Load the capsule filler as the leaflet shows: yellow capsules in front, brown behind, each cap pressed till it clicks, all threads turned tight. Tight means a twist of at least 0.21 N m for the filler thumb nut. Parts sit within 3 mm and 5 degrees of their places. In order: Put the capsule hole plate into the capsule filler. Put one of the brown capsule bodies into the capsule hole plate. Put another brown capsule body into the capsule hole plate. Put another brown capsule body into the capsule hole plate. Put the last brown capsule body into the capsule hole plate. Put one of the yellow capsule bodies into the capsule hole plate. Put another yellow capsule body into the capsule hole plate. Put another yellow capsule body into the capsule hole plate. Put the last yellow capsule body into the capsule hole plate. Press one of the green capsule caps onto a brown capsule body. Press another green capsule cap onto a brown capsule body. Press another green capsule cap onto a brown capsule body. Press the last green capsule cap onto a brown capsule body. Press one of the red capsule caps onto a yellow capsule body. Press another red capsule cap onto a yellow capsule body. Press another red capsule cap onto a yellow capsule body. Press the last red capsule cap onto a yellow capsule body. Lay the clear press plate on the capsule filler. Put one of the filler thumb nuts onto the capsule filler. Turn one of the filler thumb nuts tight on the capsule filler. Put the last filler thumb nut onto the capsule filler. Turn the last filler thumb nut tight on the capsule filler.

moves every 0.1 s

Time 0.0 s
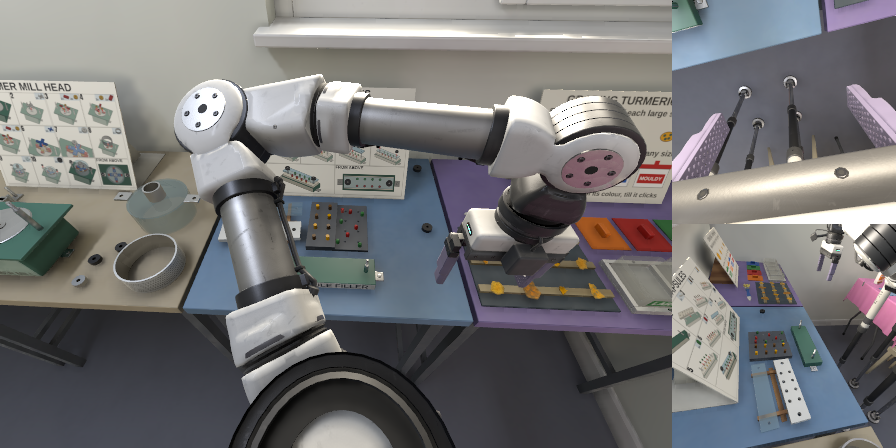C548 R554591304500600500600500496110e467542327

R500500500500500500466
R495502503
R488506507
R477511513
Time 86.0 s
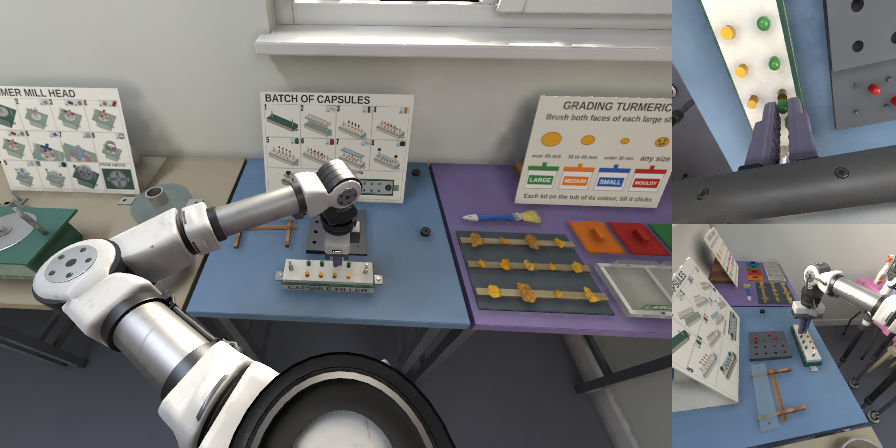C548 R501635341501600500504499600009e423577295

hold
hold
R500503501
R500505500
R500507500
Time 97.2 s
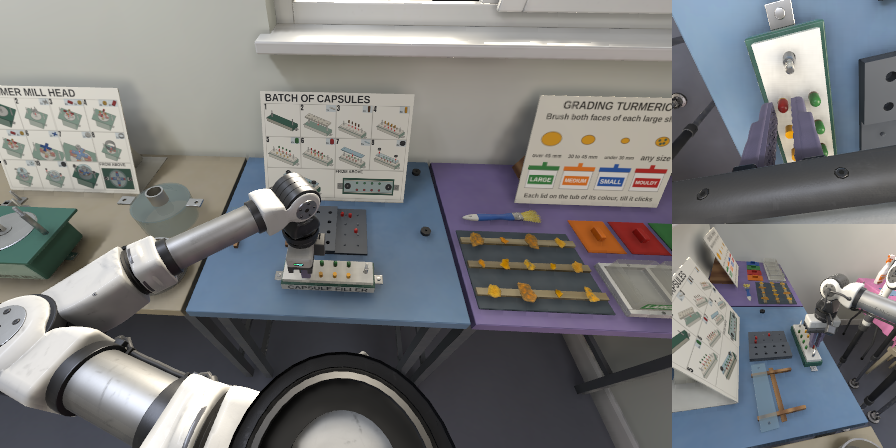C548 R484635335500600500504500600015e415577276

R519478524
R527486533
R531495539
R533499541
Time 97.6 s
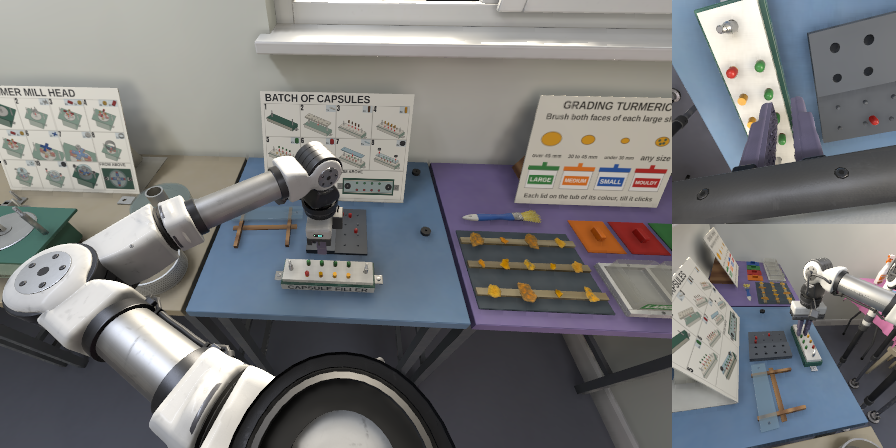C548 R494629348500600500504500600015e422573293

R534500541
R534500541
R532502540
R527514533
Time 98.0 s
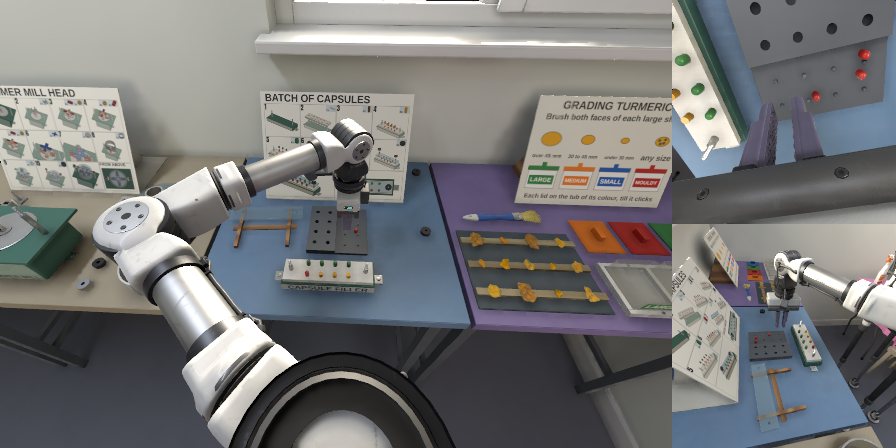C548 R508630366500600500504500600015e436572312

R519527524e522517520
R510529513
R503523505
R500513500
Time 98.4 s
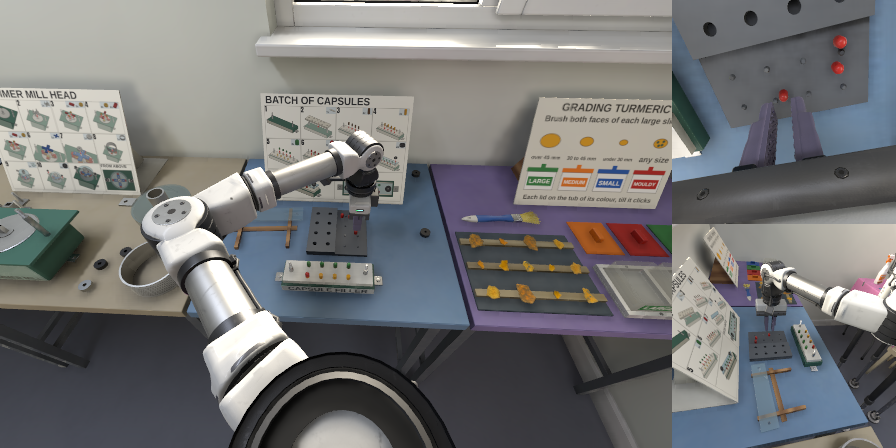C548 R513641372500600500504500600015e442580317

hold
hold
R499500500
hold
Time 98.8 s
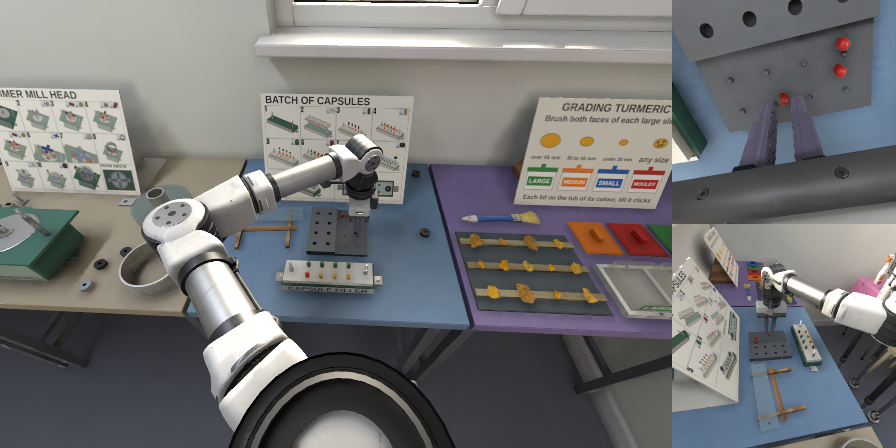C548 R513642372500600500504500600015e442580317

hold
R500505500
R500510500
R500513500
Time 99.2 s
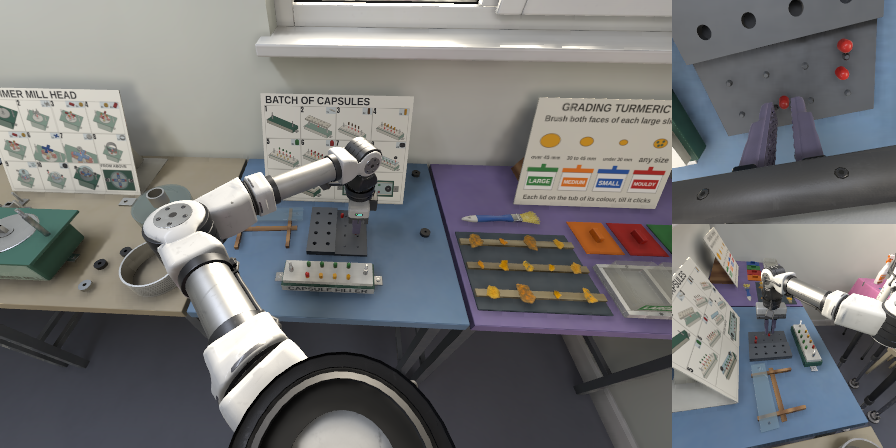C548 R513644372500600500504500600015e442581317

R500511500
R500506500
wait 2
R500500500500500500494
hold
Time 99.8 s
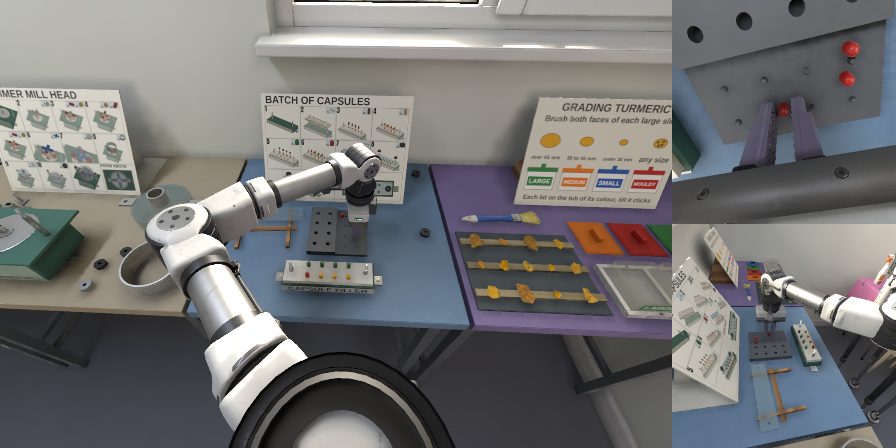C548 R513647372500600500504500600015e442583317

hold
hold
R500500500500500500497
hold
